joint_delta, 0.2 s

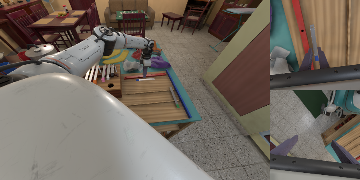R joints 6 135 27 104 -37 102 -150, 303 -319 496, 0 0 -100, 0 100 0, 128. L joints 87 32 -115 43 -72 70 -34, 605 374 68, 0 0 -100, -67 -75 0, 21. Torso joints 384. Base. Head 42 52. Camera 126 50 586, 46 41 -78, 67 -74 0

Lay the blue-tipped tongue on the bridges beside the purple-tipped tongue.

R499500500499500500500500 L478491503478501487487500 B500500500 E499500
